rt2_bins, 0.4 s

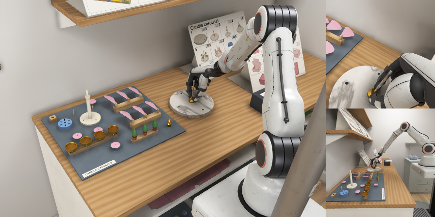R 672 -263 47, 3 18 -98, 100 -6 2, 2, tips 30 51 177, 31 85 177, 9 62 106, -14 57 97, -31 56 87. Base. Camera -215 617 898, 63 -49 -60, -59 -80 4

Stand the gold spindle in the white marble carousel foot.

0 128 128 128 128 128 128 241 132 118 129 127 136 130 128 128 128 128 128 128 128 128 128 128 128 128
